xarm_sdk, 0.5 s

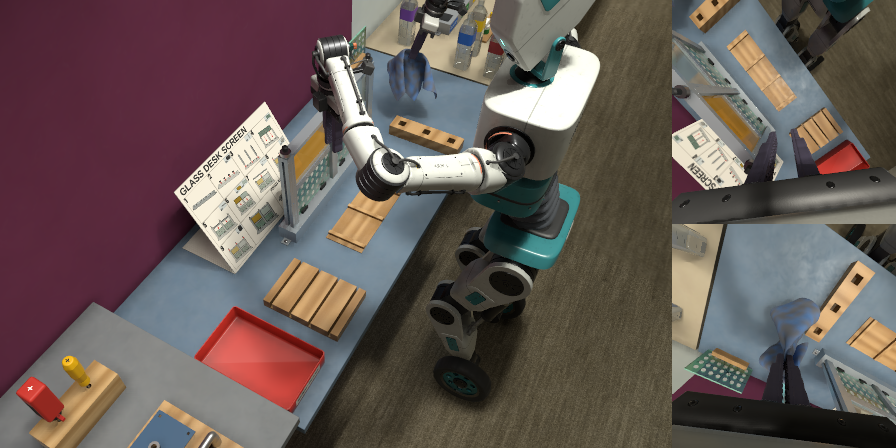R 500 -347 970, 28 6 -96, -35 94 -4, 5. L 439 290 1120, 0 0 -100, -87 50 0, 26. Base. Camera -98 1227 2108, 32 -56 -77, -87 -49 -1
right.set_servo_cartesian([500.4, -347.3, 970.3, -177.5, 16.3, -158.8])
right.set_gripper_position(31)
left.set_servo_cartesian([439.5, 290.2, 1119.5, -179.9, 0.1, -120.0])
left.set_gripper_position(173)
base.move(0.0, 0.0, 0.0)

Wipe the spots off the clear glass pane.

right.set_servo_cartesian([557.0, -445.0, 927.6, -178.9, 3.2, -151.9])
right.set_gripper_position(0)
left.set_servo_cartesian([439.7, 290.2, 1119.4, -179.9, 0.1, -120.1])
base.move(0.1, 0.0, 0.0)
